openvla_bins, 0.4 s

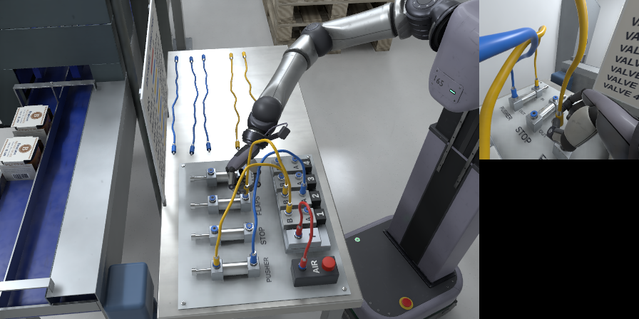R 17 80 1027, 23 97 11, -93 25 -27, 1, tips 14 29 89, 15 47 91, 5 38 53, -9 36 47. Base. Camera 893, -1 -69 -73

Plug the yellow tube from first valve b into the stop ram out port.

131 160 112 120 131 124 2 128 128 128 128 128 128 128 128 128 128 128 128 128 128 128
